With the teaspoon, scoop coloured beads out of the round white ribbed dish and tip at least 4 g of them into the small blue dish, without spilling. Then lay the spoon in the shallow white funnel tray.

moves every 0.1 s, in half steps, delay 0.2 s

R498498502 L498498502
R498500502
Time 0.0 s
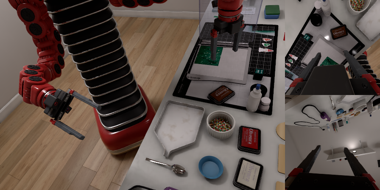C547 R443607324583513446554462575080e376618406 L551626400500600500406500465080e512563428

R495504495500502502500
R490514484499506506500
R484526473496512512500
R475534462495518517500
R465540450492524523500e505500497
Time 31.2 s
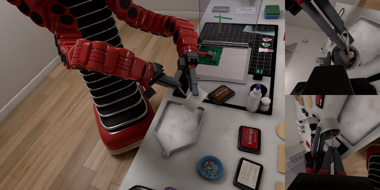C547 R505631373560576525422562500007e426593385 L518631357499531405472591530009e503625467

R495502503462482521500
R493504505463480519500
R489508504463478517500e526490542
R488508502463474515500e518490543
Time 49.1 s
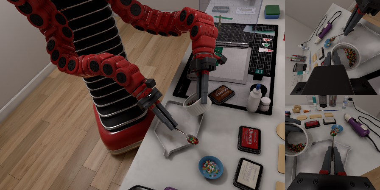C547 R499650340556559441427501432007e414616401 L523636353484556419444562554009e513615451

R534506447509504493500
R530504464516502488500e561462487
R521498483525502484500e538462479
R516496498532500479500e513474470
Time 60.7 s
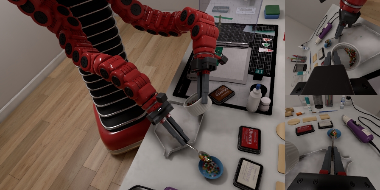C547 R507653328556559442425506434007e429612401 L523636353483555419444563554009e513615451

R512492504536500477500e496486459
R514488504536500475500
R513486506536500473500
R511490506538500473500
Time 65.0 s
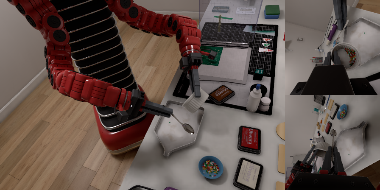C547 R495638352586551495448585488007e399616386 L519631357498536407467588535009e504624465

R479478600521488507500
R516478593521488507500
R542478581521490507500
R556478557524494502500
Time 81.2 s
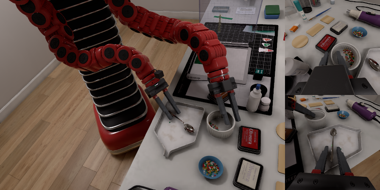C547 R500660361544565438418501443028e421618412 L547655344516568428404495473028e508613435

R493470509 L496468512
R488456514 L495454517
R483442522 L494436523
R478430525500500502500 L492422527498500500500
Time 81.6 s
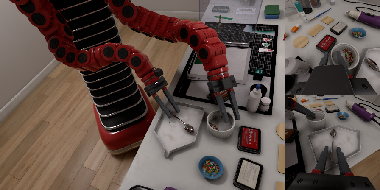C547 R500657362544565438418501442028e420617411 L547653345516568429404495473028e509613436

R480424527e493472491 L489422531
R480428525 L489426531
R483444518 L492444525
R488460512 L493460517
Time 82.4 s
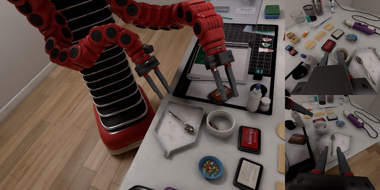C547 R495638369544565438418500442028e417608409 L546633353517568428404495472028e514603445

hold
hold
hold
hold
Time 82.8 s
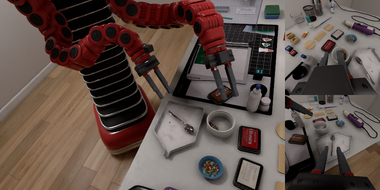C547 R495638369544565438418500442028e418608409 L545633353517568428404495473028e514603445

hold
hold
hold
hold
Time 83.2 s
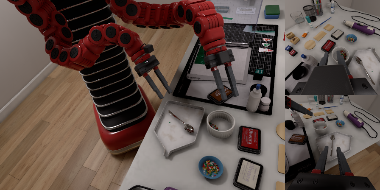C547 R495638369544565438418500442028e418608409 L545633353517568428404495473028e514603445

done
